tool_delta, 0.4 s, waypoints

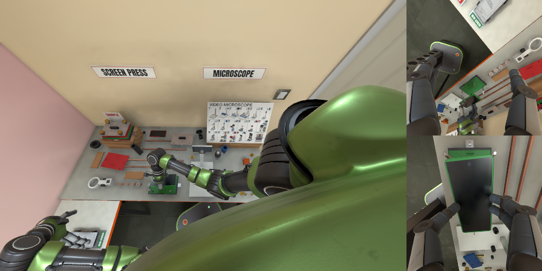R -252 870 209, -10 99 5, -6 -6 100, 53, tips 0 -35 145, 12 35 147, -12 35 147. L -525 690 -32, 0 100 0, -66 0 75, 126, tips 0 75 145, 12 -74 147, -12 -74 147. Base. Camera 1021, 0 85 52, 100 0 0

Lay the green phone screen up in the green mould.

R524495590504489508486t500512498i500490498m500490498 L501500500 B500500500
